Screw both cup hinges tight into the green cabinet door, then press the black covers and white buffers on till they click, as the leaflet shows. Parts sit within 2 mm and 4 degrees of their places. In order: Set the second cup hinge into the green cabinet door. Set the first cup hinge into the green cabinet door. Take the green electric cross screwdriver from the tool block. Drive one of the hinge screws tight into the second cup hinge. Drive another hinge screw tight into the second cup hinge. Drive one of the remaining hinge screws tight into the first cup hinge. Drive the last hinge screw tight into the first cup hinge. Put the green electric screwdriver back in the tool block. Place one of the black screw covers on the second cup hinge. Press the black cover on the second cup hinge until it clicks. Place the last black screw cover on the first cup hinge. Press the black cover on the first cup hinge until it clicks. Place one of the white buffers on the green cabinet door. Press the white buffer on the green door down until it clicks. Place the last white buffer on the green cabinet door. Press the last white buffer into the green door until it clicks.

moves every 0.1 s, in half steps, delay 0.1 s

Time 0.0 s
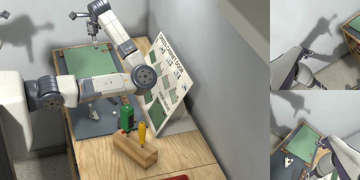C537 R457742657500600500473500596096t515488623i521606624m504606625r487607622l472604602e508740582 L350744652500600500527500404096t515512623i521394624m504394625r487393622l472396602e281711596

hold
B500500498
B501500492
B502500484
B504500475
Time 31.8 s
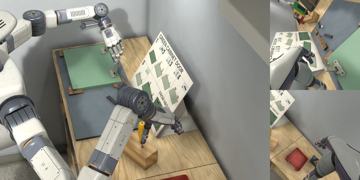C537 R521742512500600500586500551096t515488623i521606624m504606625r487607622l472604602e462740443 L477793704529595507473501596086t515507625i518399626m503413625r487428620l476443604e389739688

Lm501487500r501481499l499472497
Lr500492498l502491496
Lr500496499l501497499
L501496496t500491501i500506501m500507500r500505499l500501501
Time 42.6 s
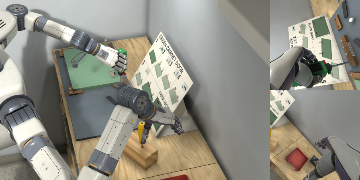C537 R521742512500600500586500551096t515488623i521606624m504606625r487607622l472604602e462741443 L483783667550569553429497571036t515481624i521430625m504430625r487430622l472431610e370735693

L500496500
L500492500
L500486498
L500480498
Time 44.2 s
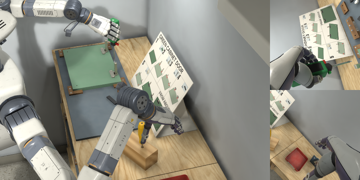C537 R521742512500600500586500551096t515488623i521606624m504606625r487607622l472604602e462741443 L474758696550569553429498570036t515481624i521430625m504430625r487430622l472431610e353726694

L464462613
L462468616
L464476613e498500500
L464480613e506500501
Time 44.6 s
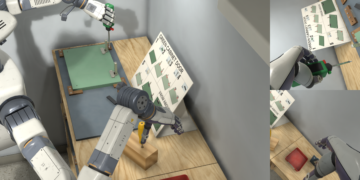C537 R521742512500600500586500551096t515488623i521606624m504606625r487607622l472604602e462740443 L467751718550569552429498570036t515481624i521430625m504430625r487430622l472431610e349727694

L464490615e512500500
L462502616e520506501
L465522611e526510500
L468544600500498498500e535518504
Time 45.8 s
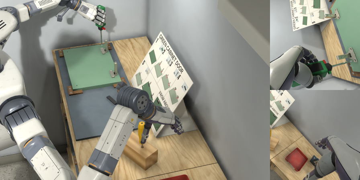C537 R521742512500600500586500551096t515488623i521606624m504606625r487607622l472604602e462740443 L455778759550568553428499570036t515481624i521430625m504430625r487430622l472431610e359739694

hold
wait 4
Lm501508498r501505499l500503499
L498496498
hold
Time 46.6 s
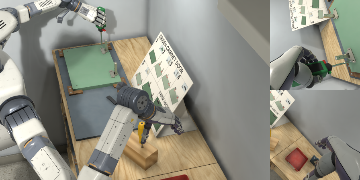C537 R521742512500600500586500551096t515488623i521606624m504606625r487607622l472604602e462740443 L455779759550568553428499570036t515481624i521430625m504430625r488430622l472431609e359739694

hold
hold
L500504500
L500510500
L500514500
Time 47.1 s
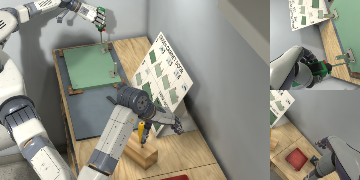C537 R521742512500600500586500551096t515488623i521606624m504606625r487607622l472604602e462740443 L454779759550568553428499570036t515481624i521430625m505430626r488430622l472431609e359740694

L500514498498500500500
L500512498t499469491l500502500
L500512498
L500512500
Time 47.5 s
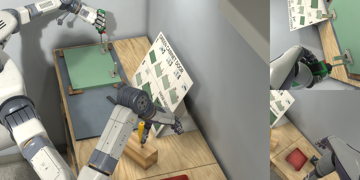C537 R521742512500600500586500551096t515488623i521606624m504606625r487607622l472604602e462740443 L454782759550569552428499570036t515481624i521430625m505430626r488430622l472431609e359741694

L498512500
L498512498
L498514500i499516496
L500516502
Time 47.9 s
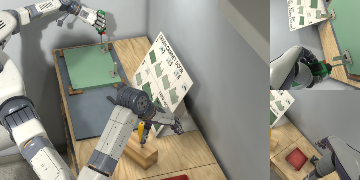C537 R521742511500600500586500551096t515488623i521606624m504606625r487607622l472604602e462740443 L454783758551568552428500570036t514481624i521430625m505430625r488430622l472431609e359742694

L500518502
L500522502t500468490l501503500
L498526502
L498530502
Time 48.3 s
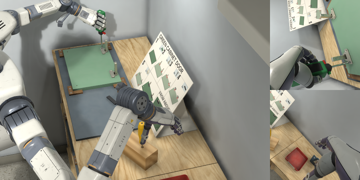C537 R521742511500600500586500551096t515488623i521606624m504606625r487607622l472604602e462740443 L454783758551568553428500570036t513481624i520430625m504430625r488430622l472431609e359742694

L498534502t502466489i500518495
L501536504499502504500e510502498
L499538504t505465489i500519495m500510497r500505499
hold
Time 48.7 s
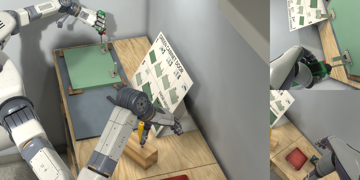C537 R521741511500600500586500551096t515488623i521606624m504606625r487607622l472604602e462741443 L454784758551567553428500570036t512481624i520430625m504430625r488430622l471431610e359742694

L499538506
hold
L501538506
hold
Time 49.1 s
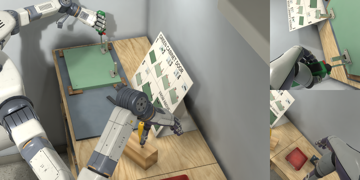C537 R521742511500600500586500551096t515488623i521606624m504606625r487607622l472604602e462741443 L454784758551567553428500569036t513481624i520430625m504430625r487430622l471431610e359742694

hold
hold
hold
Lt505466490i501518495
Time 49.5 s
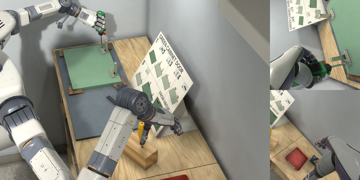C537 R521742511500600500586500551096t515488623i521606624m504606625r487607622l472604602e462741443 L454785758551567553428500569036t513481624i520430626m504430625r487430622l471431610e359742694

hold
hold
Lt503466489i500520494r501505499
Lt503464488i500522493m501511496
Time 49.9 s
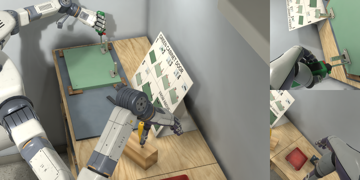C537 R521741511500600500586500551096t515488623i521606624m504606625r487607622l472604602e462741443 L454785758551567554427500569036t516480624i520428626m503430626r487431622l471432610e359742694

Lt503463487r501506499l501503499
L502530502t503461486i501524493m501512496
L502520502r501506498
L502508502i501524492r501506498
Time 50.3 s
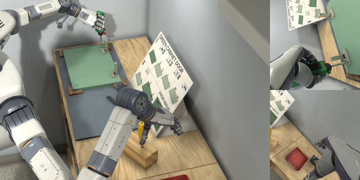C537 R521741511500600500586500551096t515488623i521606624m504606625r487607622l472604602e462741443 L454785758550568554427499569035t516480624i519428626m503430626r487431622l471432609e359742694

L502498502
L502480502t502463487i501522493m501511496
L502456500t502464488i501521494r500505499
L504424497t501465488i500520494m500510496r500504499
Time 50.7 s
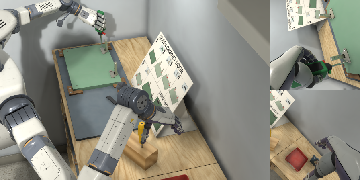C537 R521742512500600500586500551096t515488623i521606624m504606625r487607622l472604602e462741443 L454783759549569552428499570036t517480624i521429626m504430626r488432622l472433609e359741694

L501400492t500466490i499519495m500509497l500501500
L503388481t500468490i499518495m500508497e484452503
L510390462500498500500t499468490
L520408438500496500500t499469491i500517495
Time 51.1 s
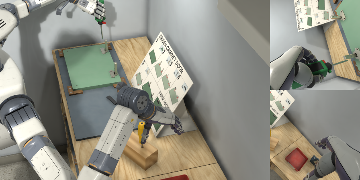C537 R521741512500600500586500551096t515488623i521606624m504606625r487607622l472604602e462741443 L455762756550569552428499570036t518481624i520429626m504431625r487432622l472434609e357732695

L526432413t499470491
L532454398
L534474387500498500500e469484497
L534492387t499467489i500519495e477486498
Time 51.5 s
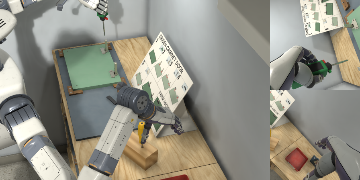C537 R521742512500600500586500551096t515488623i521606624m504606625r487607622l472604602e463741443 L460752740549569553427499569036t518481624i520429625m504431625r487432622l472434609e351729694

L534504385500496500500t499465489m501509497e481488497
L534512385e494492499
L536518385500498498500e502494500
L535522389500498498500e510492500
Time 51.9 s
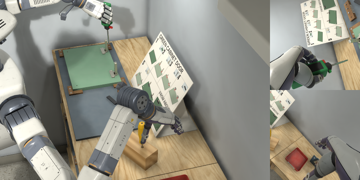C537 R521742512500600500586500551096t515488623i521606624m504606625r487607622l472604602e462741443 L467754719548569554426499567036t518480624i520429626m504430625r487432622l472434609e348726694

L534526387t499467489m500509497
L535532389500498500500
L535536389500498500500
L533540391500496500500
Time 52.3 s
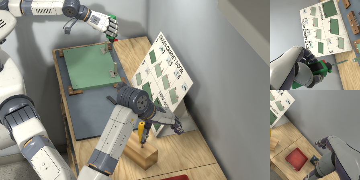C537 R521741512500600500586500551096t515488623i521606624m504606625r487607622l472604602e462740443 L473759698547569555425499566036t518480624i520429626m504430625r487432622l472434609e352725694

L531542392t498468490l499501500
L532544396500498500500e561508498
L532548396500498500500e570512495
L531550402500496500500
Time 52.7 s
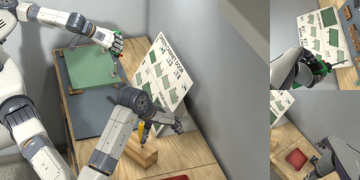C537 R521742512500600500586500551096t515488623i521606624m504606625r487607622l472604602e462740443 L480768677546569556424499564036t518480624i520429626m504430625r487432622l471434609e361727694

L526550411
L521542432
L513538453
L508526474
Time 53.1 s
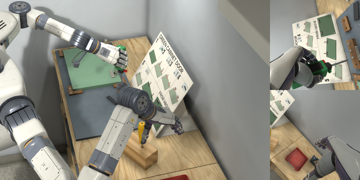C537 R521742512500600500586500551096t515488623i521606624m504606625r487607622l472604602e462740443 L485778660545569557422499563036t518480624i520429626m504430625r487432622l471434609e376733692

L502514489
hold
L498500500500498500500t497468490i500518495m500508498l501500500
L498498500
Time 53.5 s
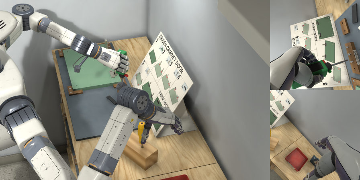C537 R521742512500600500586500551096t515488623i521606624m504606625r487607622l472604602e462740443 L485780659545569557422499563036t518480624i520429626m504430625r487432622l471434609e377734692

hold
hold
L500500500502500502500
L500502500505500505500
L500504500505500507500
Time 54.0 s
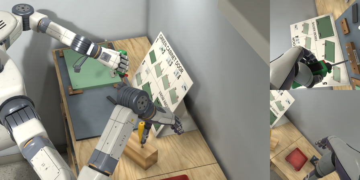C537 R521742512500600500586500551096t515488623i521606624m504606625r487607622l472604602e462740443 L485780659544569557422498562036t517480624i520429626m504430626r487432622l472433609e378734692

L500504500505500505500
hold
hold
hold
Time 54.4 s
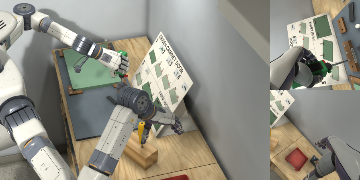C537 R521742512500600500586500551096t515488623i521606624m504606625r487607622l472604602e462740443 L485781660542569559422494562036t517480624i520429626m504430626r487432622l472433609e379733692

L500500498
hold
L500502498
hold
L498502498
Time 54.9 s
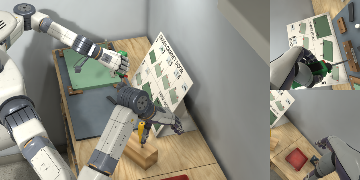C537 R521742512500600500586500551096t515488623i521606624m504606625r487607622l472604602e462740443 L485781660542569559422494562036t517480624i520429626m504430626r487432622l472433609e379734692

L500502500
L500504500
L500504500
hold
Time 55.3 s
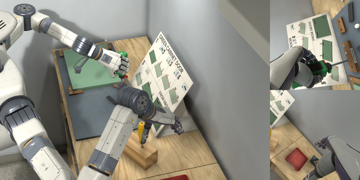C537 R521742512500600500586500551096t515488623i521606624m504606625r487607622l472604602e462740443 L485782660542569559422494562036t517480624i520429626m504430626r487432622l472433609e379734692

L500502500
hold
Lr501503499l499501500
hold
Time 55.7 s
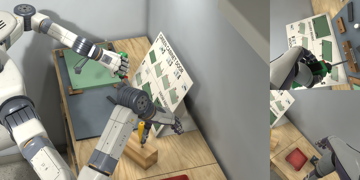C537 R521742512500600500586500551096t515488623i521606624m504606625r487607622l472604602e462740443 L485783660542569559422494562036t516480624i520429626m504430626r487432622l472433609e379734692

hold
L498502498
hold
L498500498
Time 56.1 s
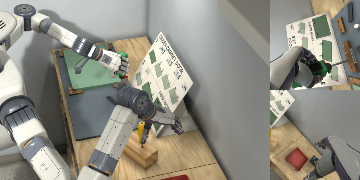C537 R521742512500600500586500551096t515488623i521606624m504606625r487607622l472604602e462740443 L485783659542569559422494562036t516480624i520429626m504430626r488431622l471433609e379734692

hold
L500496500
L500492500
L500486500
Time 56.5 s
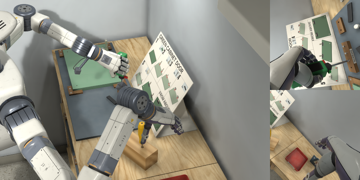C537 R521742512500600500586500551096t515488623i521606624m504606625r487607622l472604602e462740443 L485783659542569559422494562036t516480624i520429626m504430626r488431622l471433609e379734692

L500480500
L500474498
L498472500
L496462511t500469490i501517496m501509497r500503500l501502500
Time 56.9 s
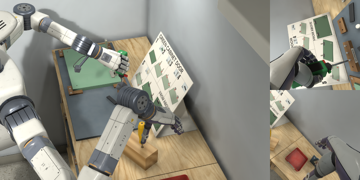C537 R521742512500600500586500551096t515488623i521606624m504606625r487607622l472604602e462740443 L485780659542569559422494562036t516480624i520429626m504430626r488431622l471433609e379733692

L490452526500502502500e478468504
L482446554e453462510
L475442581500502500500e437466510
L467448599500502498500r500504499e423476511
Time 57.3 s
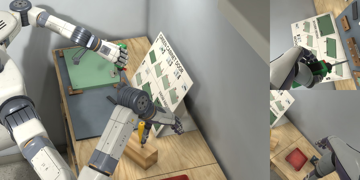C537 R521742512500600500586500551096t515488623i521606624m504606625r487607622l472604602e462741443 L483771666542569559423493563036t517480624i521429626m504430626r488431622l472433609e371726693

L466452605500504498500
L465458607
L465460609500502500500
L465466609500502500500
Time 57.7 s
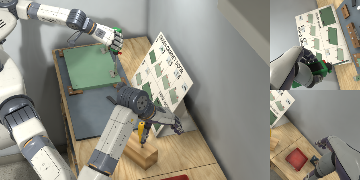C537 R521742512500600500586500551096t515488623i521606624m504606625r487607622l472604602e462741443 L477762686544569558424494565036t517480624i521429626m504430626r488431622l472433609e358724694

L465470611500504500500
L465476611
L463482611e471504499
L464488613502502500500e482502499
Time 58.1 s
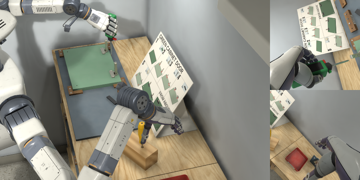C537 R521742512500600500586500551096t515488623i521606624m504606625r487607622l472604602e463741443 L470757708545569556425495566036t517480624i521429626m504430626r488431622l472433609e350726694

L464496613502504500500
L465510611
L465524609500504500500
L468544600
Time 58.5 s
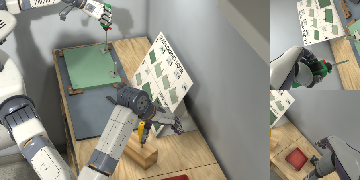C537 R521742512500600500586500551096t515488623i521606624m504606625r487607622l472604602e462741443 L464757727546569556426495568036t517480624i521429626m504430626r488431622l472433609e349727694

L472562588502504500500
L480576564
L486578541502502500500e512526502
L493566519e511520502
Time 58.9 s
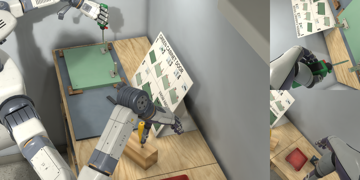C537 R521742512500600500586500551096t515488623i521606624m504606625r487607622l472604602e462741443 L459768744547569555428495569036t517480624i521429626m504430626r488431622l472433609e351733694

L495548507500500500500e506516501
L498524500e504512501
Le502500502
hold
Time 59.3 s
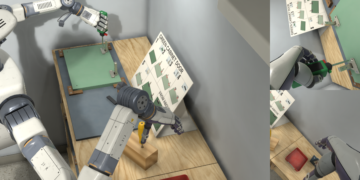C537 R521742512500600500586500551096t515488623i521606624m504606625r487607622l472604602e462741443 L458779747548569554428495570036t517480624i521429626m504430626r488431622l472433609e352736694

L500496498
L498498498500502500500
hold
hold
